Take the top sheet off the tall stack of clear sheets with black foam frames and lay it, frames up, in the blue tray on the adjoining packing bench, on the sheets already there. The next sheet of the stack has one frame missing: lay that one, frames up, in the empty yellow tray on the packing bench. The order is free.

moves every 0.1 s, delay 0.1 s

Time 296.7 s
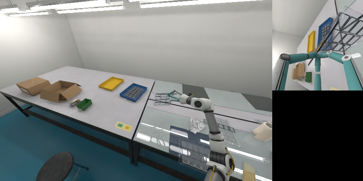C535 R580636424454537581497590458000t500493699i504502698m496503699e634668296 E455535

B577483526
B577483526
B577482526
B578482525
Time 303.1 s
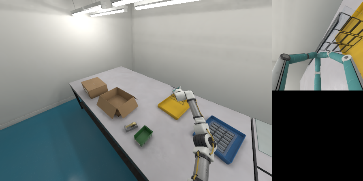C535 R622651470532535588464590478000t500493699i504502698m496503699e611652320 E455535

hold
hold
R498497497
hold
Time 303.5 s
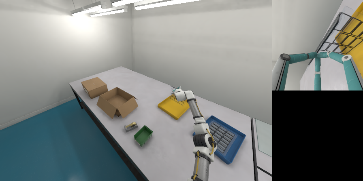C535 R622651470532535588464590478000t500493699i504502698m496503699e611652320 E455535

hold
hold
hold
R494502494
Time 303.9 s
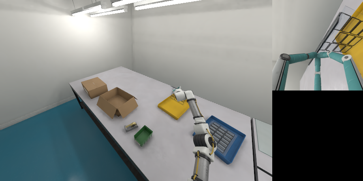C535 R622651470532535588464590478000t500493699i504502698m496503699e611652320 E455535

R489506492
R489512494
R493516498
R498522502
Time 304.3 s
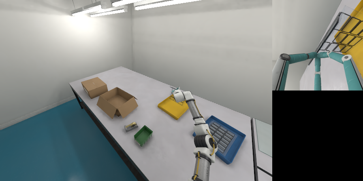C535 R619653469532534588464591478000t500493699i504502698m496503699e612653319 E455535

R499527503
R491533495
R480537484
R467539471
